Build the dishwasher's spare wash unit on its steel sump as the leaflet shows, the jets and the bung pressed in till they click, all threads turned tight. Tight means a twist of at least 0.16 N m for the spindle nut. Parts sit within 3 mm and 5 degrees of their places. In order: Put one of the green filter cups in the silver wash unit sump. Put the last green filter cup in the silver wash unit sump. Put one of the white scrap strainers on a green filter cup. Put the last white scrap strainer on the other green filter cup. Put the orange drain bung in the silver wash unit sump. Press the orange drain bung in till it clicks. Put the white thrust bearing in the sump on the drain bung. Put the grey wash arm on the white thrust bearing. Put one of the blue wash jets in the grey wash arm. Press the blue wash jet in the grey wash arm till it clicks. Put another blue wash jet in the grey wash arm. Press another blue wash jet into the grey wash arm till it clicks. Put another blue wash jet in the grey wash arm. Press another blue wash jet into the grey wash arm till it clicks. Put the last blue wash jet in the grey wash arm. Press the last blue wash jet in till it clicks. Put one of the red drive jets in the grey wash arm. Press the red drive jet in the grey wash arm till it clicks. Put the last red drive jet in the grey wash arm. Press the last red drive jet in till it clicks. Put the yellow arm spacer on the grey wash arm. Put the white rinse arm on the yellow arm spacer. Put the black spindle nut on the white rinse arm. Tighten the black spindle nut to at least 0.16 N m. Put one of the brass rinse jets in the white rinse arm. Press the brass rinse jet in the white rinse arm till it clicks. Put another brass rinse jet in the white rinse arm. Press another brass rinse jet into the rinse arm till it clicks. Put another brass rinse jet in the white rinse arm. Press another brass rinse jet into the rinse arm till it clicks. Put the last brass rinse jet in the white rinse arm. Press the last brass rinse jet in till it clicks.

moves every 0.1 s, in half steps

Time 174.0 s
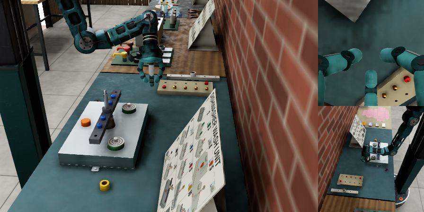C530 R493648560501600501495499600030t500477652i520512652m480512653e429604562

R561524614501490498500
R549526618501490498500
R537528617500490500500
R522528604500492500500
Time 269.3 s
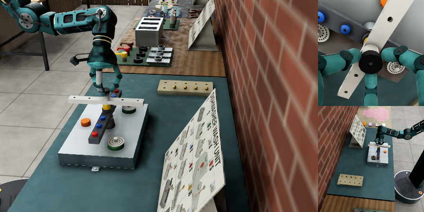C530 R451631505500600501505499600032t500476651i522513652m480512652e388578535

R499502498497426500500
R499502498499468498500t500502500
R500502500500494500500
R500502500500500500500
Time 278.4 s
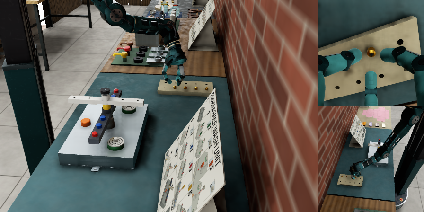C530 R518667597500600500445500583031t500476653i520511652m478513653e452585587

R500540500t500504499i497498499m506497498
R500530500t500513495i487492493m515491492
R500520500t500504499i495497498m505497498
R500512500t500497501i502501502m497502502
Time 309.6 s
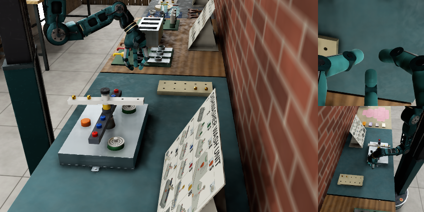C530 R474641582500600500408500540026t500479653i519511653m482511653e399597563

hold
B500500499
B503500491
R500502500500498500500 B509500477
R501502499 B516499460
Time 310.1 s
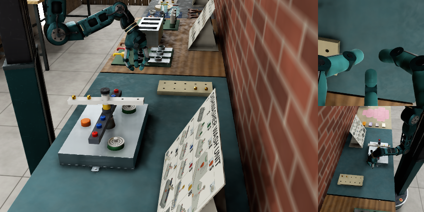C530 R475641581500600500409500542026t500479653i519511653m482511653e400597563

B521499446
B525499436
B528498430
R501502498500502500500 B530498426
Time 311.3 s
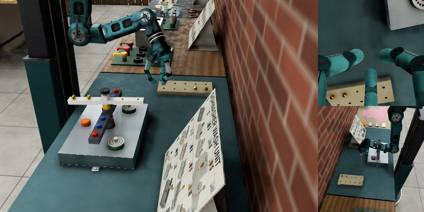C530 R499641546500600500434500575026t500479653i519511653m482511653e423597561

hold
hold
hold
hold
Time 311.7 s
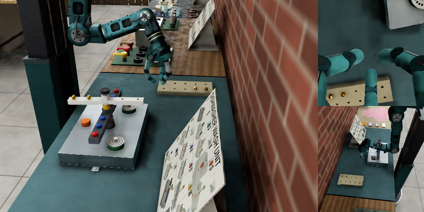C530 R499641546500600500433500575026t500479653i519511653m482511653e423597561

R497502501
hold
hold
R504504501 B500500500
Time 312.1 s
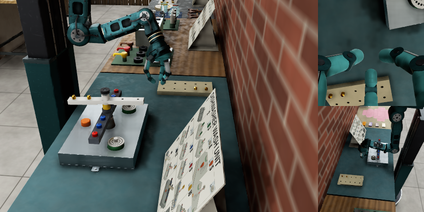C530 R498641547500600500433500575026t500479653i519511653m482511653e422597561

R516510508
R532516518
R551524531502500501500
R567530543
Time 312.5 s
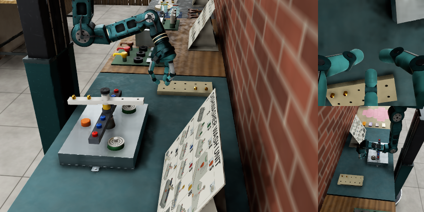C530 R504644550500600500433499575026t500479653i519511653m482511653e428598560

R583534559502498501500
R591536573
R591534583
R587530590
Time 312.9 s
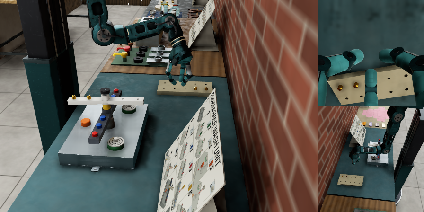C530 R523651564499600501433499574026t500479653i519511653m482511653e447597563

R579526596500498500500
R567524598
R553522591501498498500
R539520575499498497500
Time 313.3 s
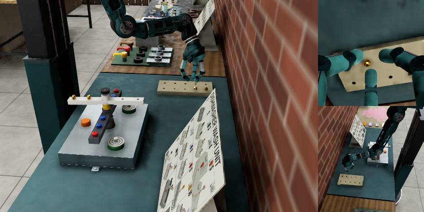C530 R537656584499600500432499573026t500479653i519511653m482511653e465592572

R525518556
R516512538501498498500
R509508518
hold
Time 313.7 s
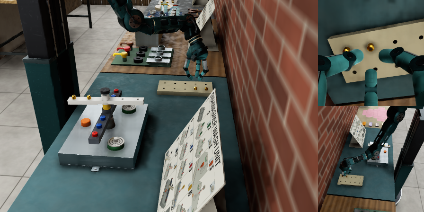C530 R541658593500600500431500572026t500479653i519511653m482511653e471589577

R498502499
R498502499
R500504500
R501514503
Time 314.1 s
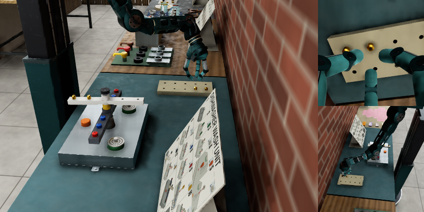C530 R541658593500600500431500572026t500479653i519511653m482511653e471589577

R502528505
R501542504
R501550503
R501548503
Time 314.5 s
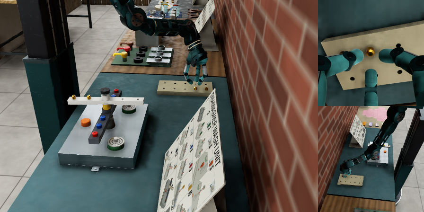C530 R542666594500600500431500572026t500479653i519511653m482511653e473587579

R500540500
R500528500
R498520499
R500510500
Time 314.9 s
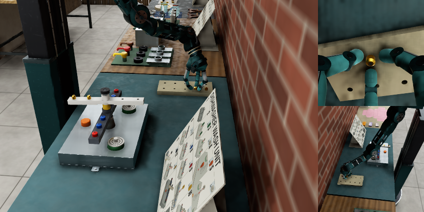C530 R542672594500600500431500572026t500479653i519511652m482511652e476585581

R500506500
hold
hold
R500504500t500499500
R500502500
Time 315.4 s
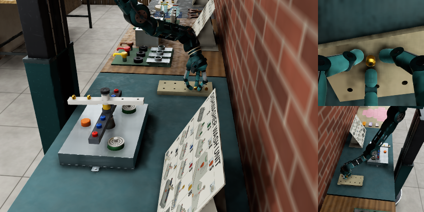C530 R542672594500600500431500572026t500479652i519511652m482511652e477585581

hold
hold
Rt500503500i498499500m502499500
Rt500505500i496498500m504498500
hold
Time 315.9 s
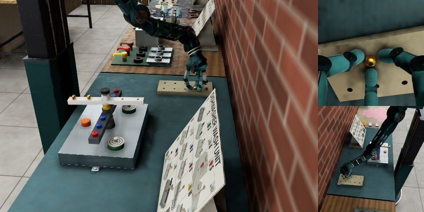C530 R542672594500600500431500572024t500480652i518511653m482510652e476585581

Rt500505500i495497500m504498500
Rt500505500i495497500m504498500
Rt500505500i495497500m504498500
Rt500503500i495497500m504497500
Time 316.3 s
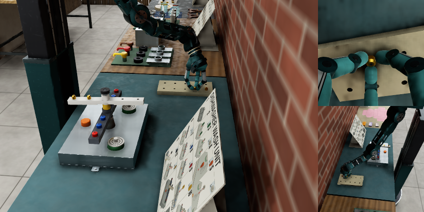C530 R542672594500600500431500572012t500486653i513507653m487507653e476585581

Rt500499500i495497500m501500500
Rt500503498i496498498m504498498
Rt500509496i490494494m510494494
R502504501t500514493i485491490m516491490
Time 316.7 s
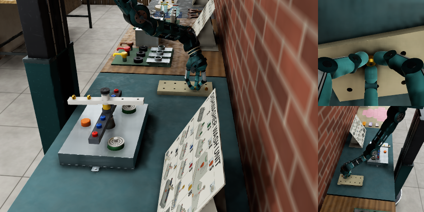C530 R542672594500600500431500572010t500487653i511507653m488507653e476585581

Rt500514493i484491489m517490489
R500500500m516490490
R500486500i485491490
R503472499
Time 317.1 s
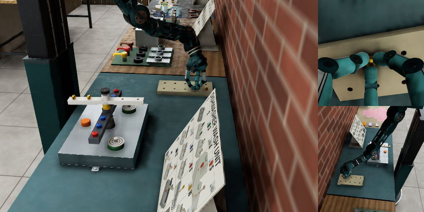C530 R542671594500600500431500572008t500488652i510506652m489506652e476586580

R506460494498502499500
R512452483498504499500
R516440461498510499500
R515432435498514499500
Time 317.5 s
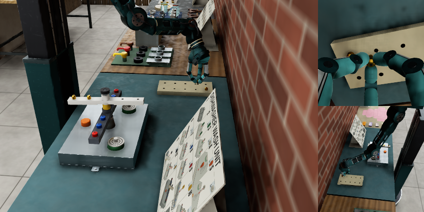C530 R544662591501600499433501574008t500488652i510506652m489506652e473588577

R509432410498518499500
R500436394497522501500
R488444385499524502500
R478450382500524500500
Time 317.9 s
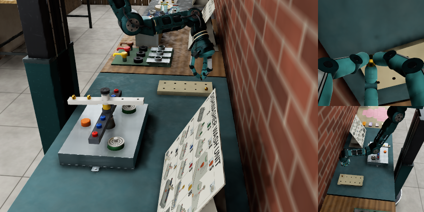C530 R544646569501600499446502584008t500488652i510506652m489506652e470590569

R467456384500526500500
R456460385499526502500
R446464388499526502500
R439466389499526502500
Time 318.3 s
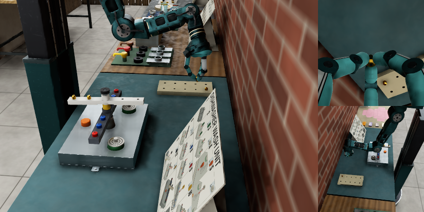C530 R535637545500600499462501592008t500488652i510506652m489506652e464593561

R431470395499526502500
R423472400499526502500m515490490
R414474408500526500500m515490490
R408474412500528500500m515489490
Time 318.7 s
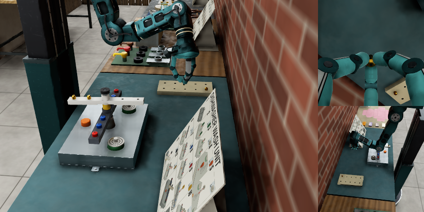C530 R522632526500600500478500597008t500488652i510506652m489506652e455596556

R400478422499528502500m515489490
R394480428499528502500m515489490
R386484438499530502500m515489490
R383486448499530502500m515489490
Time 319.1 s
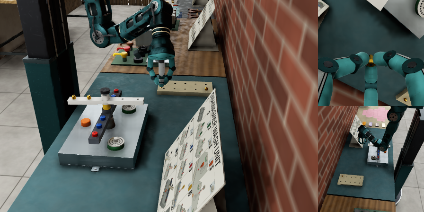C530 R497626509500600501501499600008t500488652i510506652m489506652e446597555

R381490460497530501500m515489490
R384496469497530501500m515489490
R396508482499526502500m515489490
R415518493499522502500m515489490
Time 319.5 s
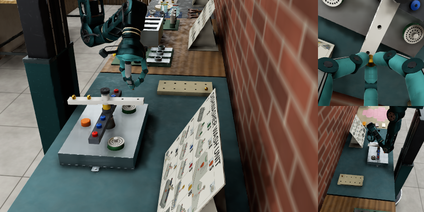C530 R476624502500600500520500598008t500488652i510506652m489506652e436598560

R447526500499514502500m515489490
R472528501500508500500m515489490
R491522501m515489490
R497510501m515489490
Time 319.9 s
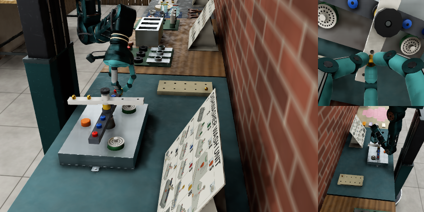C530 R465629502500600501529499596008t500488652i510506652m489506652e431598566

Ri486491491m515489490
Ri486491491m515489490
Ri486491491m515489490
Ri486491491m515489490
R502502501i486490491m515489490
Ri486490491m515489490
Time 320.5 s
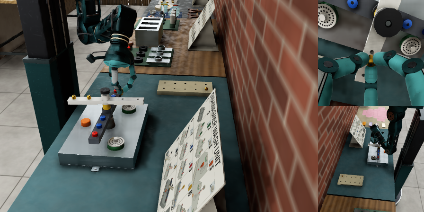C530 R466629503500600500529500596008t500488652i510506652m489506652e431598566

Ri486490491m514488490
Ri486490491m514488490
Ri486490491m514488490
Ri486490491m514488490
R502508501i486490491m514488490
R503520503i486490491m514488490
R502526505i486490491m514488490
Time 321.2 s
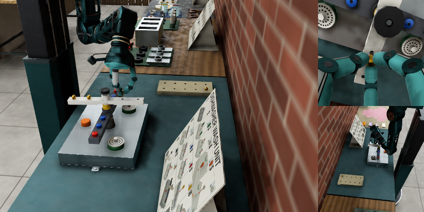C530 R466632503500600501529499596008t500488652i510506652m489506652e431598566

R501522504i486490491m514488490
R499516502i486490491m514488490
R500514500i486490491m514488490
R501512498i486490491m514488490
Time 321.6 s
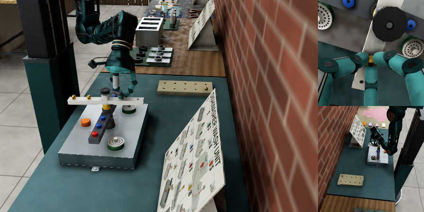C530 R466635503500600500529500596008t500488652i510506652m489506652e430598567

R499508496i486490491m514488490
Ri486490491m514488490
Ri486490491m514488490
Ri486490491m514488490
Ri486490491m514488490
Ri486490491m514488490
Rt500507497i493495496m507494496
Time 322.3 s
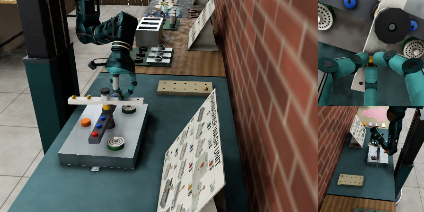C530 R466635503500600500529500596008t500488652i510506652m489506652e430598567

R500504500t500499500i499500500m501500500
R500506500i501500500m499500500
Rt500499500i501501500m499501500
R500500500t500498499i502501499m498501499
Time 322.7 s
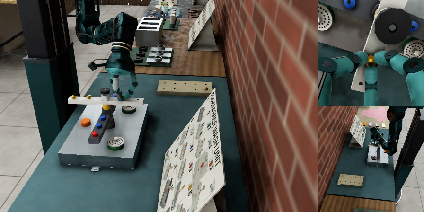C530 R466636503500600501529499596012t500486653i512507653m487507653e430598567

R500494500t500497499i502501499m498501499
R500486500t500496500i503502500m497502500
R502482501m498501500
R502486501
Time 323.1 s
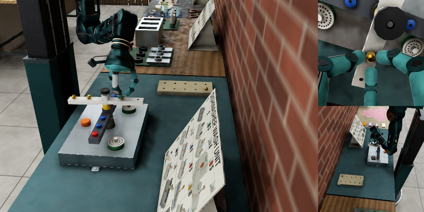C530 R466633503500600500529500596019t500482652i515509652m485509652e430598567

R502494501
hold
hold
Rt500503500i498499500m501499501
Rt500505500i496498500m503498501
